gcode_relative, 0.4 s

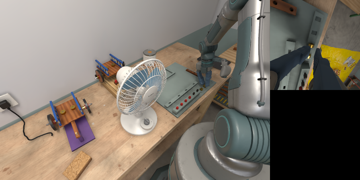R 225 -474 55, -30 5 -95, -94 15 31, 16. Base. Camera 131 303 658, 49 -52 -70, -75 -66 -4

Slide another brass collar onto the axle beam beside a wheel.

G91 G1 X0.7 Y1.1 Z-0.7
